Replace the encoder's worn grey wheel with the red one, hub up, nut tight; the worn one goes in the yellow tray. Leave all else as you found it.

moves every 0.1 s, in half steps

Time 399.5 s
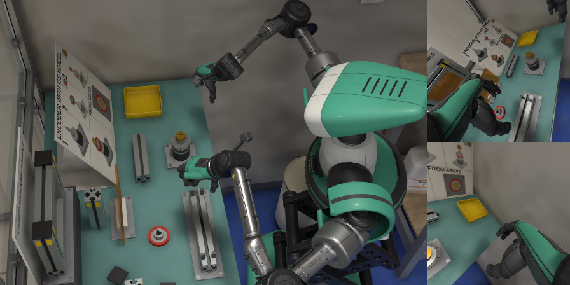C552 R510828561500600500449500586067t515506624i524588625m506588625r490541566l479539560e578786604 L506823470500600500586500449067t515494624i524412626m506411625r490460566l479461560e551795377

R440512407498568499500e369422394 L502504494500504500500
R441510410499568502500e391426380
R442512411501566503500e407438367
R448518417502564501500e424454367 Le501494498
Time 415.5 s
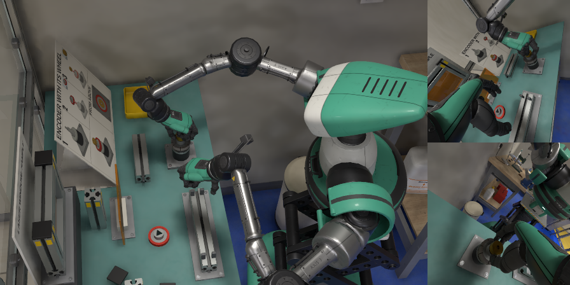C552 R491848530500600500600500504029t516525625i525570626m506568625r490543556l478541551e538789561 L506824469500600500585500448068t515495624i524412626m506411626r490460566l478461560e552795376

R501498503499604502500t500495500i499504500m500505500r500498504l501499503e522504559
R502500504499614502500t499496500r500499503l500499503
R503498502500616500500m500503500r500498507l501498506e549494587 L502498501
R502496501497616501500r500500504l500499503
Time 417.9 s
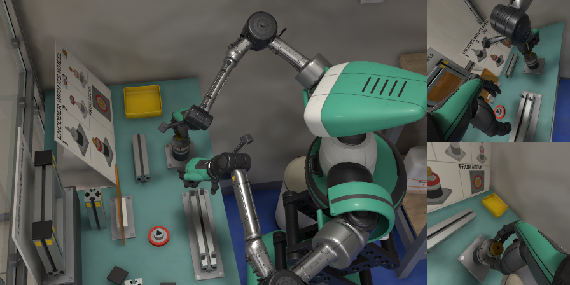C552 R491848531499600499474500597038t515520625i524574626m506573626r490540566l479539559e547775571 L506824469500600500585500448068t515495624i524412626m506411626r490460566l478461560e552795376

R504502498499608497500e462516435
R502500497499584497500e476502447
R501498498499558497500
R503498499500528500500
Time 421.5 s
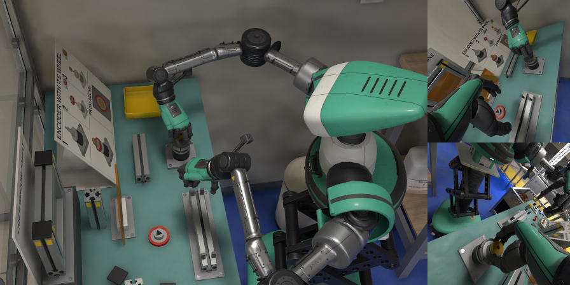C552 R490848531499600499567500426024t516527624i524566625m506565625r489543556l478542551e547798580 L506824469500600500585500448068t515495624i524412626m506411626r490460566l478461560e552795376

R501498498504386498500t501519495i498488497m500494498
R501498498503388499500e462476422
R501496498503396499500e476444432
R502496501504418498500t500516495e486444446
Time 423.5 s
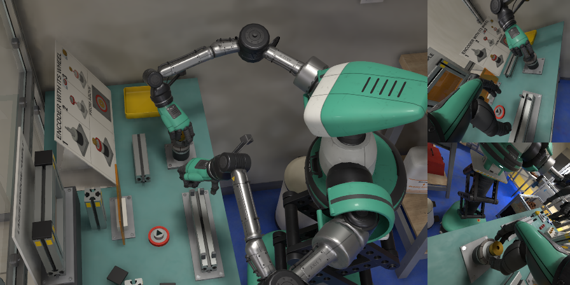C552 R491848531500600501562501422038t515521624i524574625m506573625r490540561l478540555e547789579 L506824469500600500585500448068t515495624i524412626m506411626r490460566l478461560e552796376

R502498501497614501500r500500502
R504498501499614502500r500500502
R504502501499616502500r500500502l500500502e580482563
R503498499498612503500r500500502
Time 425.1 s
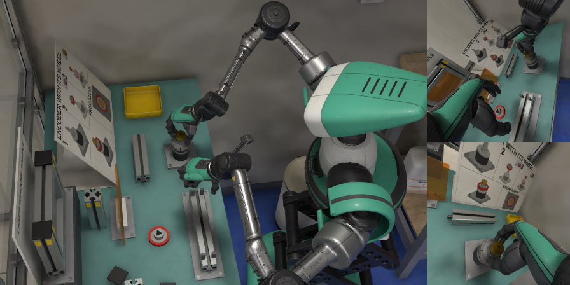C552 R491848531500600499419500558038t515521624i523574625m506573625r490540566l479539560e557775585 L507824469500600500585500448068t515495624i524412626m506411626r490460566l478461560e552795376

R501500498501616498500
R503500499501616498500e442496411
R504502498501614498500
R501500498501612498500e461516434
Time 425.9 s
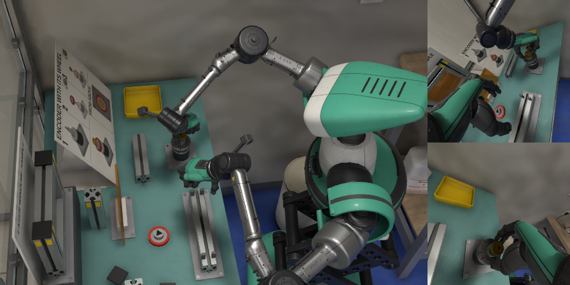C552 R491848531500600500539500592038t515521624i523574625m506573625r490540566l479539560e541777561 L506824469500600500585500448068t515495624i524412626m506411626r490460566l478461560e552796376

R503498499500502500500
hold
R500500500
Rt500502500i500498500m500498500
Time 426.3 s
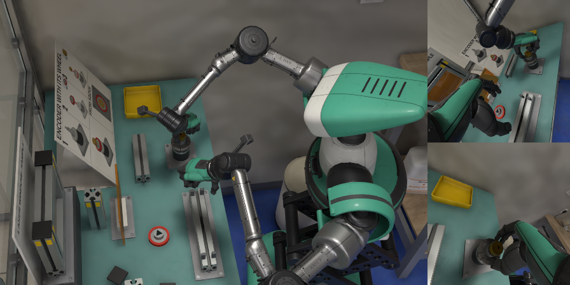C552 R492848531500600500540500592038t515521624i523574625m506573625r490540566l479539560e541777561 L506824469500600500585500448068t515495624i524412626m506411626r490460566l478461560e552795376

R500500500500496500500t500505500i500495500m500495500
R500498500500494500500
R500498500500494500500t500504500i500495500m500495500
R500498500500492500500t501506499m500496499
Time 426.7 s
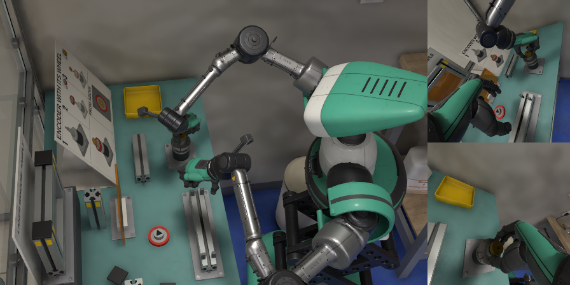C552 R491848531500600500536500593028t515525624i524569626m506567625r490540566l479539560e541777561 L506824469500600500585500448068t515495624i524412626m506411626r490460566l478461560e552796376

R500498500500486500500t503529490i498486496m500487495r500501498l500500498
R500498500500476500500t505543479i497477492m499480490r500500497
R502498501500444500500t504538482i498479492m500484492r500500497l501500497e515480520
R501498503500410500500t503532487i498481494m500485494r500500497
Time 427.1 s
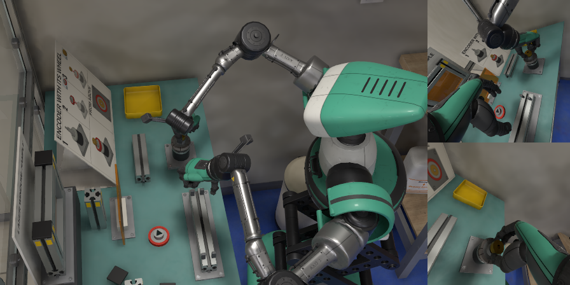C552 R491848530500600500506500600022t516529624i524568625m506565624r490540563l479539557e543775563 L506824469500600500585500448068t515495624i524412626m506411626r490460566l478461560e552795376

R501496503502390501500t502526491i498484495m501488496r500500497l501501497e539474556
R499496502502386501500t502524491i498486496m500489496r500500497
R499498502500386500500t501520493i498488497m500491497r500500497l500500498e556492578
R498498499500386500500t501516496i498491498m500493498r500501497l500500498
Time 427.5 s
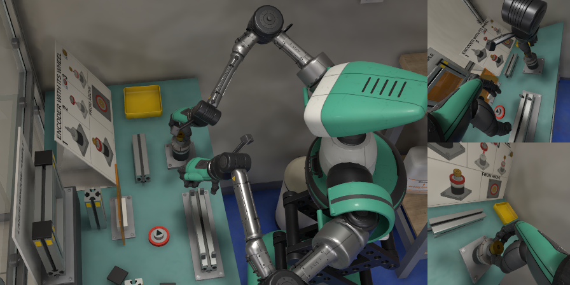C552 R491848531500600500430500572023t515528624i524567625m506565625r490540559l479540554e553772578 L506824469500600500585500448068t515495624i524412626m506411626r490460566l478461560e552796376

R499498497500386500500t501512497i498493498m500495498l500500498e565534592
R499498497500388500500t502509498i499494499m500496499r500501498l500501498
R499498497500390500500t502507499i499495499m501497499
R499498497500394500500t502509498i499494498m501496498r499501499l500501499e557532552
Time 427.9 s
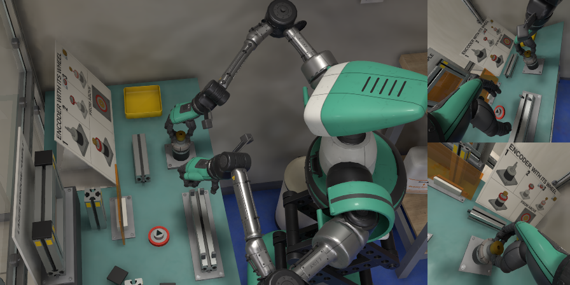C552 R491848531501600501400501508025t514527624i524568626m506566625r490541557l479540552e566779595 L506824470500600500585500448068t515495624i524412626m506411626r490460566l478461560e552795376

R501500496500402500500t502512497i499492498m500494498l500501499
R501500496497410501500t502513497r500502499
R501498496497416501500t503517495i499491497m500492497
R501498496499416502500t504518494i499491497e496544509
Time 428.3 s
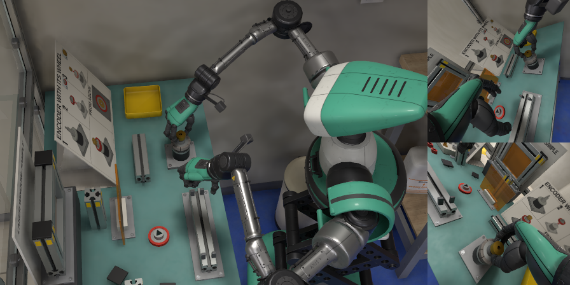C552 R491848531500600501421500439024t514527624i524567625m506565625r490543556l478541551e572785600 L506824469500600500585500448068t515495624i524412626m506411626r490460566l478461560e552795376

R501498496500416500500t504517495e484554501 Le499500502
R501498496498412499500t504519494e470558491
R502498494498400499500t503523493i498489497m500491497
R503498495498388499500t503525492i498488497m500490497
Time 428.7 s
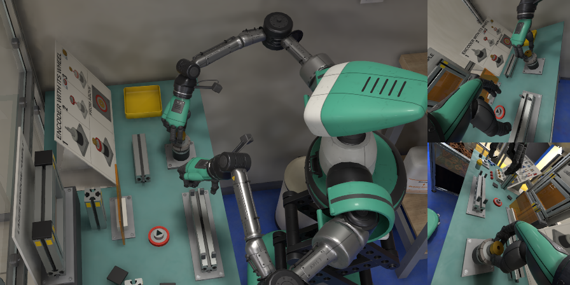C552 R491848531499600500477500403023t515527624i524567625m506565625r490543556l478541551e566795599 L506824469500600500585500448068t515495624i524412626m506411626r490460566l478461560e552795376

R503498495501384498500
R502498494501384498500t503523492m500491496e419508427
R502498497501384498500t502521494i499490497m500492497
R502498497501384498500t501517495i499491498m500494498e427490408
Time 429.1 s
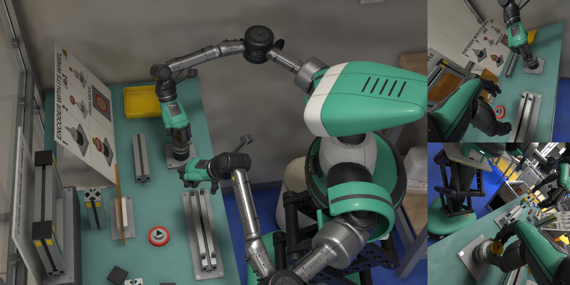C552 R490848531498600499557500418023t516527624i524567625m506564625r490543556l478541551e551798585 L506824469500600500585500448068t515495624i524412626m506411626r490460566l478461560e552795376

R502498497502384497500t500515496i499492498m500495498
R501498498504384498500t500513496i499493498m500496498
R501498498504384498500t499511497i499494498m500497498e461480417
R503498499504392498500i499493498e474450428
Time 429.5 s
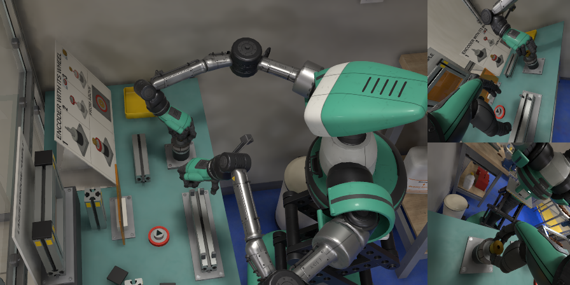C552 R491848530499600498599501487024t516528624i524568625m506566625r490543556l478541551e540795567 L506824469500600500585500448068t515495624i524412626m506411626r490460566l478461560e552795376

R502496501504416498500t499516496i498490498m500494498e489446449
R502496501504444501500t500524492i498486496m500489496
R502498501504470501500t501526490i497484495m500487495
Rt501524492i498485496m500488496
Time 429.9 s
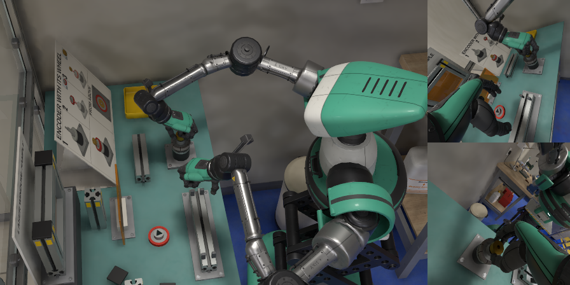C552 R491848530499600499598501522023t516528624i524567625m506565625r490543556l478541551e538788560 L506824469500600500585500448068t515495624i524412626m506411626r490460566l478461560e552795376

Rt501519494i498488496m500492497
Rt500513496i499491497m500494498
R499498502501502498500t500509498i499494499m500496499
R499498502500504500500t500502500i500499500m500499500
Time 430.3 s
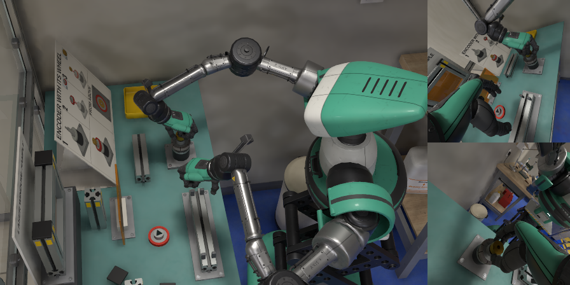C552 R491848530500600500598500521024t515528624i524568626m506566625r490543556l478541551e538788560 L507824469500600500585500448068t515495624i524412626m506411626r490460566l478461560e552795376

R500498500500508500500t501500500i500501500m500501500
R500498500500518500500t500499500i500501500e502494501
R500500500500536500500t500499500i500501500m500501500
R502500501500570500500t500498500i500502500m500502500
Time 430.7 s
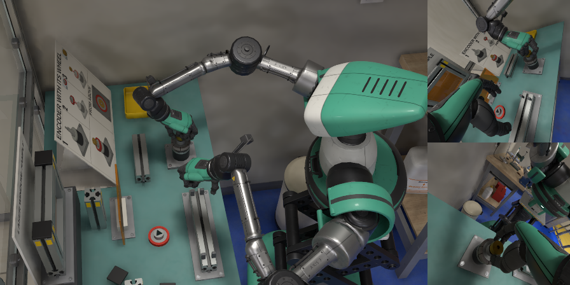C552 R491848530500600500600500501028t515526624i525570626m506568625r490543556l478541551e538788560 L506824469500600500585500448068t515495624i524412626m506411626r490460566l478461560e552795376

R502500501500598500500t500494500i499505500m500506500r500499502l500499501e520510553
R501498503499612502500i499504500m500505500r500497503l501497503
R502498501499614502500i499502500r500498506l501498505e544494584
R503498502497614501500r500499504l500499503
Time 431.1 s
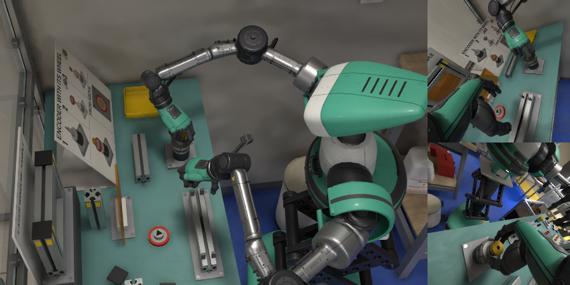C552 R491848531500600501570501429038t515520624i524574626m506573625r490540561l479539555e544789574 L506824469500600500585500448068t515495624i524412626m506411626r490460566l478461560e552795376

R502498501497616501500l500500502e567488590
R502496501497616501500r500500502l500500502
R503498499497616501500e581482576 Le500500500
R504498501498614503500r500500502
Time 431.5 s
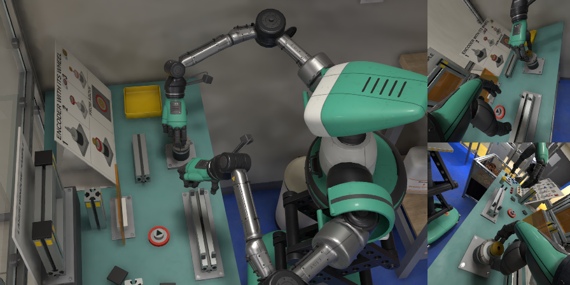C552 R491848531501600501494501400038t515520624i523574626m506573625r490541563l478539557e559786591 L506824469500600500585500448068t515495624i524412626m506411626r490460566l478461560e552795376

R503498499498610503500r500500502l501500502
R503498499499598502500e557462527
R501498498499588502500r500500502
R501498498499580502500l500500501e527454499
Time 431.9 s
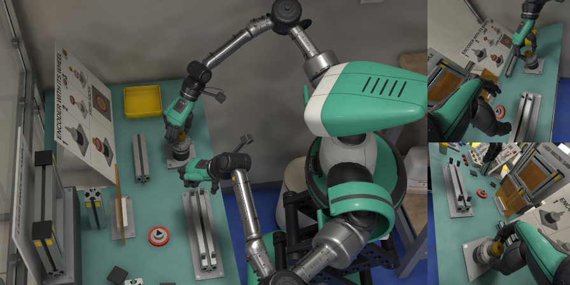C552 R491848531501600500431501428038t515520624i523574626m506573625r490540565l479539559e571779597 L506824469500600500585500448068t515495624i524412626m506411626r490460566l478461560e552795376

R504498498499576502500e516474499
R504500498502572501500e503494499
R501498498502574501500e490510498
R498500499499586502500e476520493
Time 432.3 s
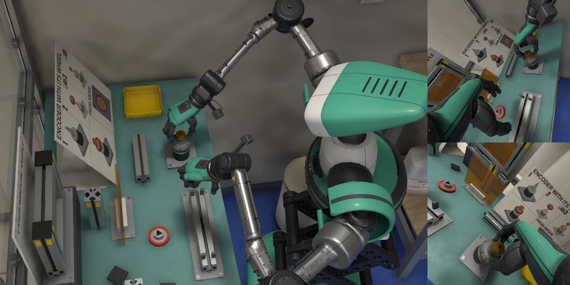C552 R491848531501600500403501474038t515520624i523574626m506573625r490540566l479539559e572776597 L507824469500600500585500448068t515495624i524412626m506411626r490460566l478461560e552795376

R498498499501596503500e458526483
R499498497502604501500
R501500498500612500500
R501500498500614500500
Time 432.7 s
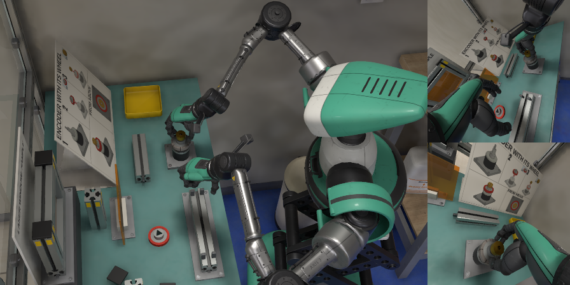C552 R491847531500600499408500540038t515520624i523574626m506573625r490540566l479539559e561778590 L506824469500600500585500448068t515495624i524412626m506411626r490460566l478461560e552796376

R501500498501616498500e426486414
R501500498501616498500e433486410
R503500499501614498500e444490412
R503500499501614498500
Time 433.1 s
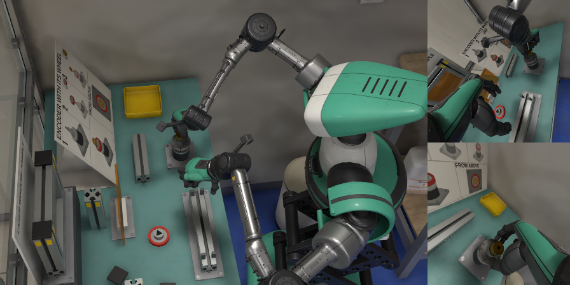C552 R491847531499600499478501598038t515520624i523574626m506573625r490540566l479539559e548775573 L506824469500600500585500448068t515495624i524412626m506411626r490460566l478461560e552795376

R503498499502612497500e460510428
R504500498501592496500e471506441
R502500497499566497500e485496458
R503500499500536500500
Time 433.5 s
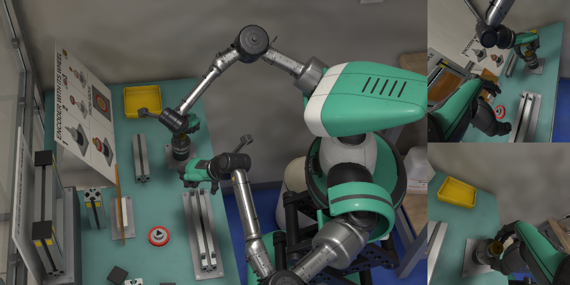C552 R491848530500600500537500593038t515520624i523574626m506573625r490540566l479539559e542777561 L506824469500600500585500448068t515495624i524412626m506411626r490460566l478461560e552795376

R500498500500514500500
hold
hold
R501498498500496500500t500502500i500497500m500498500
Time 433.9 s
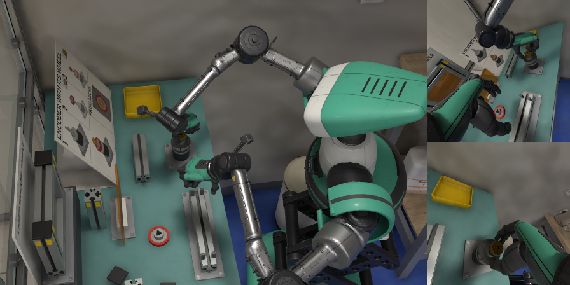C552 R491847531500600500540500592038t515520624i523574626m506573625r490540566l479539559e541777560 L506824469500600500585500448068t515495624i524412626m506411626r490460566l478461560e552796376

R501498498500494500500t500505500i500494500m500495500
R502498501500492500500i500494500m500495500
R502498501500492500500t500504500i500494500m500495500
R500498500500486500500t500504500i500499500m500496500
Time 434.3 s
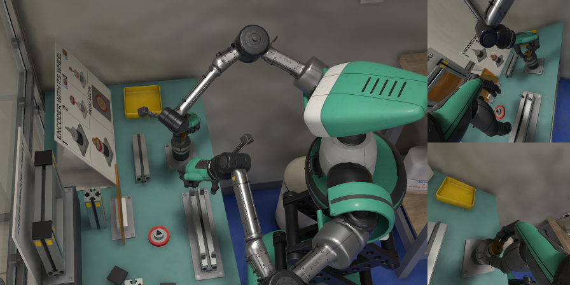C552 R492847531500600500534500594028t515525624i524568626m506567625r490540566l479539559e542776561 L506824469500600500585500448068t515495624i524412626m506411626r490460566l478461560e552796376

R500500500500474500500t501512497i499492498m500495498r500500499l500500499
R500500500500442500500t503528490i498484495m500488495r500500497l500500498e517480521
R500498500500410500500t504536484i497479492m500484492l501500497
R500498500500394500500t503531488i498481494m500486494r500500497e539474556
